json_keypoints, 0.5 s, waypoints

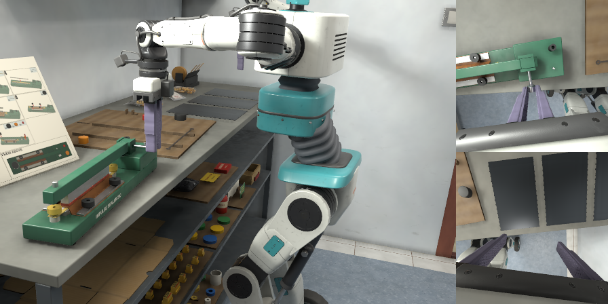R 360 -399 198, 0 0 -100, -13 -99 0, 128. L 261 452 95, -1 0 -100, 21 -98 0, 19. Base. Camera -323 1362 428, 37 -88 -30, -91 -41 5
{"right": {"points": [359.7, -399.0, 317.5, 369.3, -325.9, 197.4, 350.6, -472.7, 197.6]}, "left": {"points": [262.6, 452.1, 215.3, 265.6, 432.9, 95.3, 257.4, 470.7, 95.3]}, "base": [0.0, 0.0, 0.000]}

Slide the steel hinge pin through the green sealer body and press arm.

{"right": {"points": [359.8, -399.0, 317.5, 369.3, -325.8, 197.3, 350.6, -472.7, 197.6]}, "left": {"points": [274.9, 454.9, 215.1, 276.0, 444.9, 95.1, 271.7, 464.4, 95.1]}}
